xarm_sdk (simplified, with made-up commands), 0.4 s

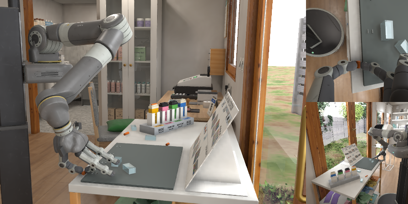R 126 -430 8, 36 15 -92, 76 -63 19, 8, tips 0 -12 158, 30 121 160, 0 19 159, -30 122 159. Base. Camera -69 -1455 438, 41 90 -17, 91 -41 1
arm.set_servo_cartesian([126.1, -430.0, 8.4, 168.3, -19.8, 54.4])
arm.set_gripper_position(43)
arm.move_thumb(0.0, -11.8, 158.0)
arm.move_index(30.3, 120.9, 160.4)
arm.move_middle(0.0, 19.3, 159.0)
arm.move_ring(-30.3, 122.2, 159.2)
base.move(0.0, 0.0, 0.0)

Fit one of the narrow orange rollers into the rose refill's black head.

arm.set_servo_cartesian([125.8, -429.2, 6.1, 168.7, -19.9, 54.2])
arm.set_gripper_position(8)
arm.move_thumb(0.0, -10.6, 156.5)
arm.move_index(30.3, 117.3, 163.5)
arm.move_middle(0.0, 14.5, 157.9)
arm.move_ring(-30.3, 117.6, 163.3)
